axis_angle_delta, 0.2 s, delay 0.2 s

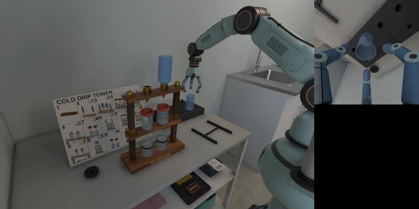R 619 -70 197, 0 0 -100, 96 28 0, 73, tips 0 -44 146, 38 22 146, -38 22 146. Base. Camera -106 705 568, 74 -52 -42, -57 -82 3

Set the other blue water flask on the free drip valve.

position: 0.4 -0.6 -4.2; rotation: -0.71 -0.63 -0.32 0.5; gripper: 7.3; thumb: 0.0 0.0 0.0; index: 0.0 0.0 0.0; middle: 0.0 0.0 0.0
base: 0.0 0.0 0.0
